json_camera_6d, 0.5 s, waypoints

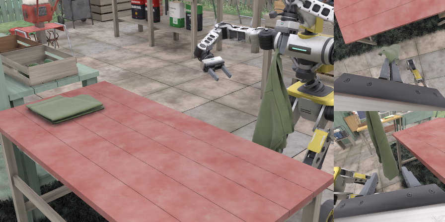R 273 -168 2016, 48 68 -55, -86 23 -46, 66. L 469 -248 1702, -18 96 21, -21 -25 95, 5. Base. Camera 1609, -3 -91 -40
{"right": {"position": [0.273, -0.168, 2.016], "rotation": [0.184, -0.691, -0.699, -0.860, 0.232, -0.455], "gripper": 0.066}, "left": {"position": [0.469, -0.248, 1.702], "rotation": [-0.959, -0.129, -0.251, -0.214, -0.246, 0.945], "gripper": 0.005}, "base": [0.000, 0.000, 0.000]}

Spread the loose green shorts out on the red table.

{"right": {"position": [0.279, -0.155, 2.018], "rotation": [0.173, -0.707, -0.686, -0.854, 0.240, -0.462], "gripper": 0.066}, "left": {"position": [0.472, -0.245, 1.699], "rotation": [-0.983, -0.182, 0.027, 0.065, -0.209, 0.976], "gripper": 0.000}, "base": [0.000, 0.000, 0.000]}
